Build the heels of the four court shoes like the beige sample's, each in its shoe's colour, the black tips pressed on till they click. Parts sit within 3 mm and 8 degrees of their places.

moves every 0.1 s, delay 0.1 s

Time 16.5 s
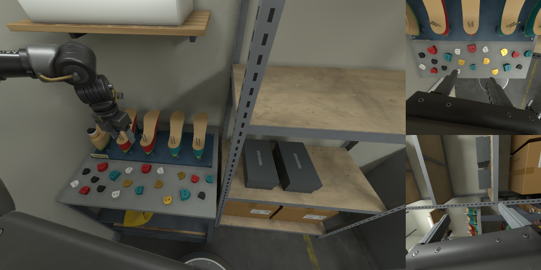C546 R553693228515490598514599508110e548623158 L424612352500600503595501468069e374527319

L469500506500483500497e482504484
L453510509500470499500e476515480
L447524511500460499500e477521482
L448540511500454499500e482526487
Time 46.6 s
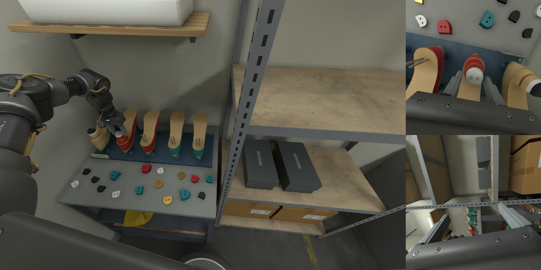C546 R553693228515490598514599508110e548623159 L393646392500600500401500513049e389555334

L499499500
hold
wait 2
L500484500
L497471497
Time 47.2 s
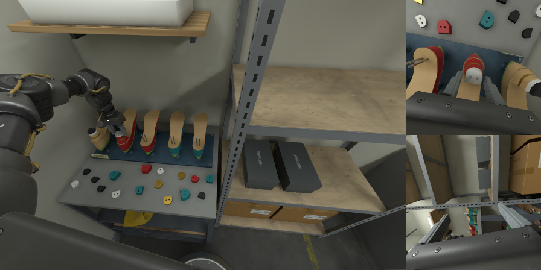C546 R553693228515490598514599508110e548623159 L392646392500600500401500513049e389554334

L480473487500499500500
L461490473500497500500
L450513467499495500500
L450531468500494500497
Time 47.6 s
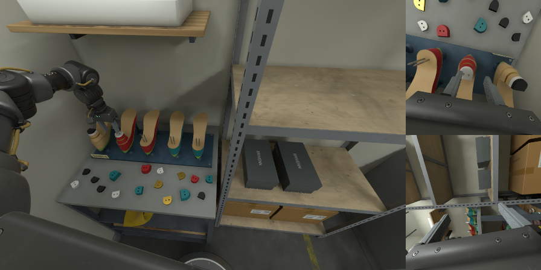C546 R553693228515490598514599508110e547623159 L382638385500600501401500511049e377550326

L453542470499493500500e476518478
L456543472500493500500e479518480
L457542472500493500500
L456543471501492500500
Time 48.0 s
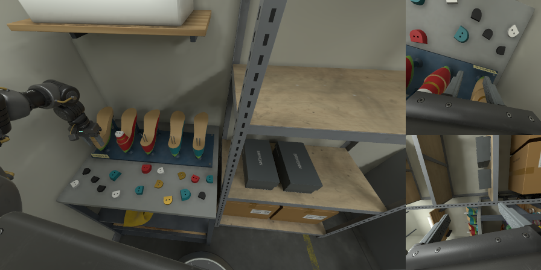C546 R553693227515490598514599508110e548623158 L364653374500600499400500501046e369558318

L456543472501492500500
L457543473500493500500
L467538479500495501500
L480530487500497501500
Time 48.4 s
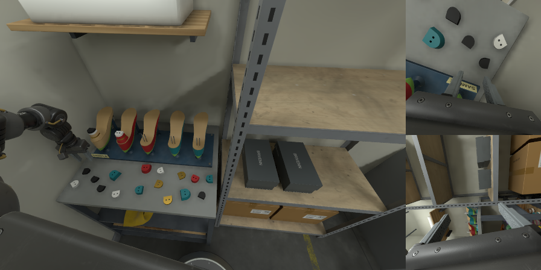C546 R553693228515490598514599508110e548623158 L347670363500600499400500491046e367568314

L492517495
hold
hold
hold
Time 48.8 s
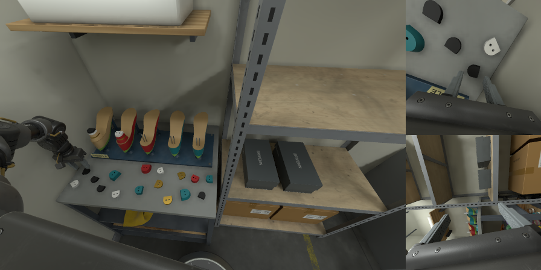C546 R553693228515490598514599508110e548623158 L343677361500600500401500490046e367571314

L501510500
L501519500
L502524501
L501520501500501500482
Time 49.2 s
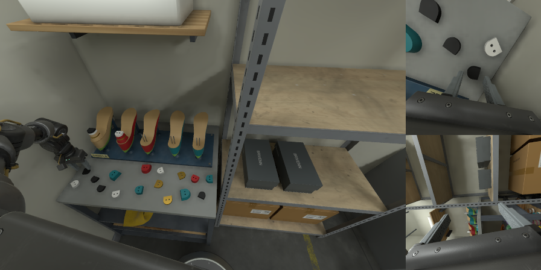C546 R553693228515490598514599508110e548623159 L343681361500600500401500490046e371576316

L501513500
hold
L501501500
hold
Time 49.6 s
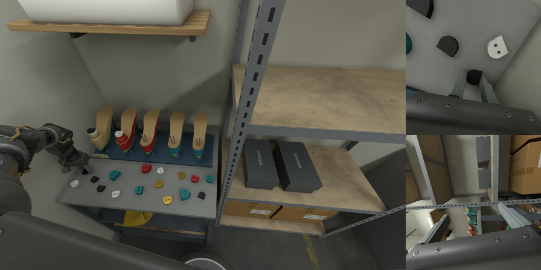C546 R553693228515490598514599508110e548623159 L344686361500600500400500490030e372580317

hold
hold
hold
L500485500500501500500
L500468500500504500500
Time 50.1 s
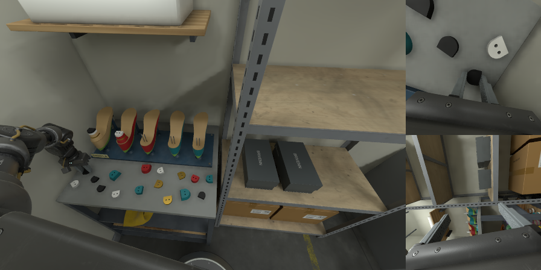C546 R553693228515490598514599508110e548623158 L344684361500600499400500491030e372578316

L499448500501512500500e475453487
Re500499499 L501439499500520499500e477452485
L504433501500527499500e480457483
L509435504499532500500
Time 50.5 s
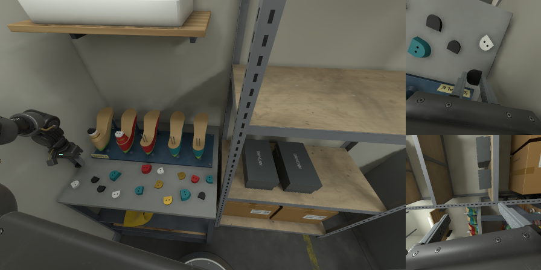C546 R553693228515489598514599508110e548623159 L344662361500600501401500515030e362561310

L520441513499540500500
L533451521499546500500
L546466528500548500500
L554477532500549500500
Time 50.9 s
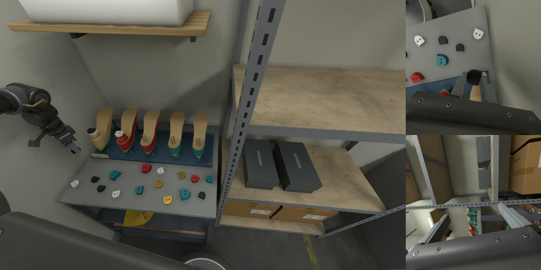C546 R553693228515490598514599508110e548623158 L356642368500600501426500567030e363551311

L557485534499549500500e529485533
L558488535499548500500e534485535
L557492535500542500500e537489534
L555497534500537500500e539497533
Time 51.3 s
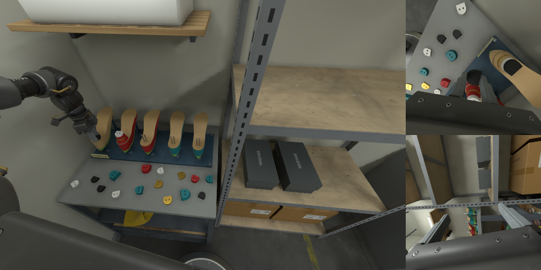C546 R553693228515490598514599508110e548623158 L378637381500600500481500598030e375545324

L546501528500527500500e536503528
L534503520500518500500e525505519
L518503510500509500500
L506501504
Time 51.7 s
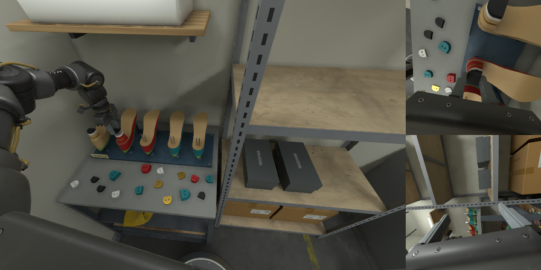C546 R553693227515490598514599508110e548623158 L392638390500600499510501600030e387546332

hold
hold
hold
L500502500
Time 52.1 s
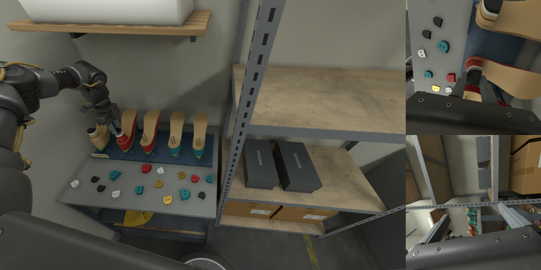C546 R553693228515490598514599508110e548623158 L393638390500600500510501600030e387547333

L500504500501501500490
L500507499
L500508499
L500506499
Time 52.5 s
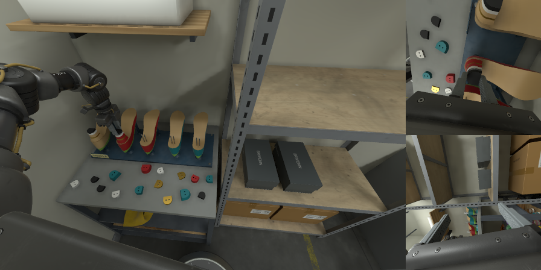C546 R553693228515490598514599508110e548623158 L393641390500600500511500599028e387548333

L500503500
hold
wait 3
L500503500
L500506500
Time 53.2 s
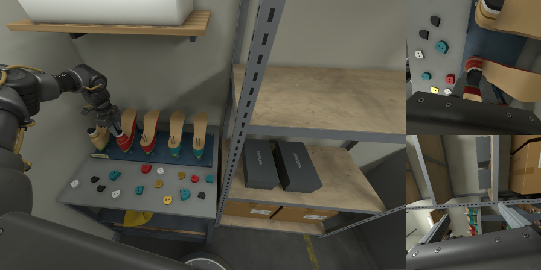C546 R553693228515490598514599508110e548623158 L392641390500600501511499599030e387548333

L500509500
L500513500
L500516500
L500518500
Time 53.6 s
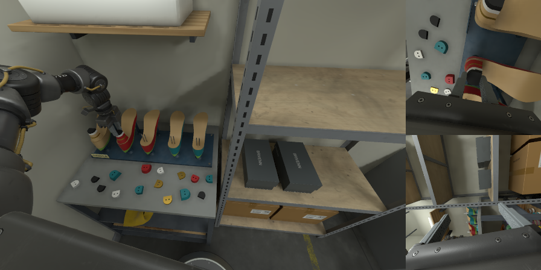C546 R553693228515489598514599509110e548623160 L392641391499600502510499599030e387549334

hold
hold
L500513499
L500508499
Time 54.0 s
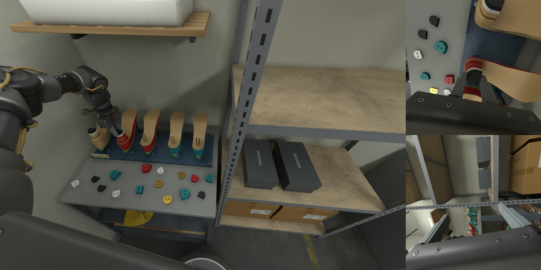C546 R553693228515489598514599509110e548623160 L392642391499600502510498599030e386549334

L500503499
L500498499
L501497500
hold
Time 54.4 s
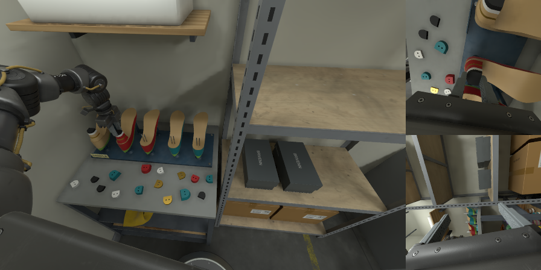C546 R553693227515490598514599508110e548622158 L392641390500600501510499599030e386548332

L501497500
hold
hold
L501497500499500500513
hold
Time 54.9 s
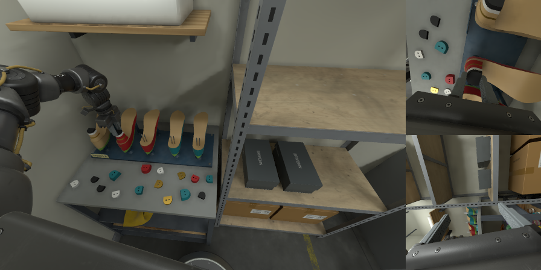C546 R553693227515490598514599508110e548622158 L393641390500600500510500599030e387549332

hold
hold
hold
hold
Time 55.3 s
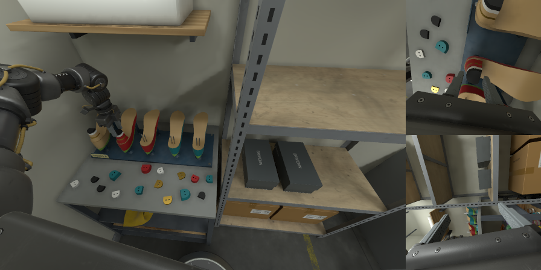C546 R553693228515490598514599508110e548623158 L393640390500600500510500599043e387548333

hold
hold
L500500499
hold
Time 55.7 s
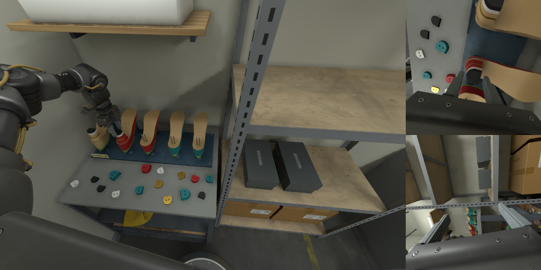C546 R553693228515490598514599508110e548623158 L392641390500600500510500599043e387548333

hold
hold
L500492500
L502486498500500500503
L512487490
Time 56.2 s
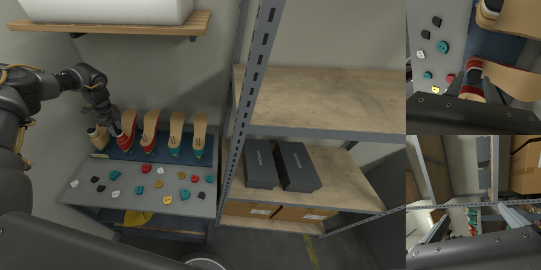C546 R553693227515490598514599508110e548623158 L393638389500600500510500599043e387547332

L523496479500499500507
L535507469500497500500
L543516462500495500504e484504489
L546525460500493499500e491509494
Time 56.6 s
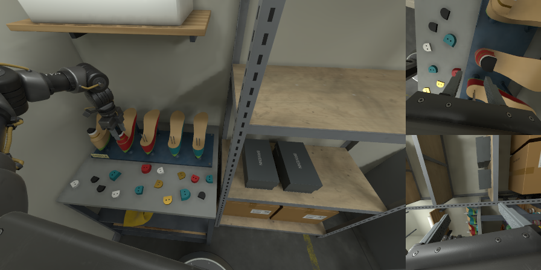C546 R553693228515490598514599508110e548622158 L405640379499600500507500600054e381546328

L544532462500492499503
L539541467500492499500
L532549472500493500500
L521557482
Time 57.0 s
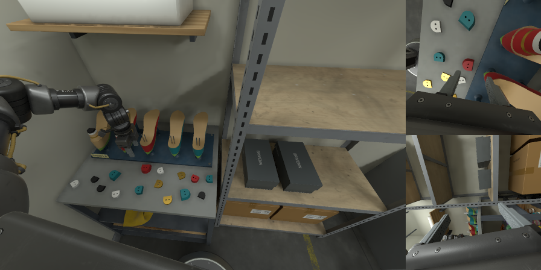C546 R553693228515490598514599508110e548622158 L420655365500600500496500600057e381554329

L511561491500498499500
L502552497e515529507
L500539500e511521504
L500520501
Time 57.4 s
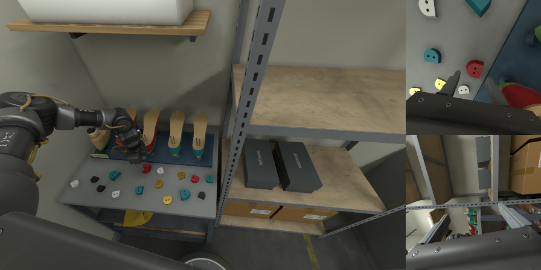C546 R553693227515490598514599508110e548623158 L423674362500600500494500600057e386565331

L500508500
hold
hold
hold
